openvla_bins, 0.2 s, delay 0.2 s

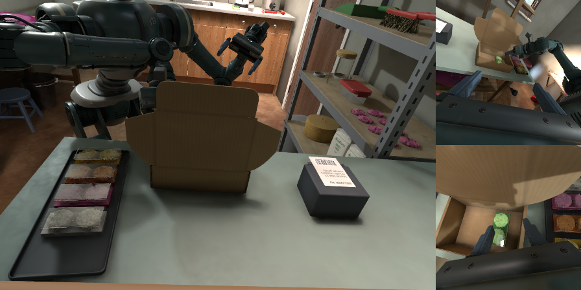R -120 -19 654, 13 99 -1, -91 12 -39, 61. L 59 -277 887, -43 68 -59, -85 -53 1, 110. Base. Camera 463, 11 -83 -55

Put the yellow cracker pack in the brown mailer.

116 123 127 132 104 112 142 128 128 128 128 128 128 255 128 128 128
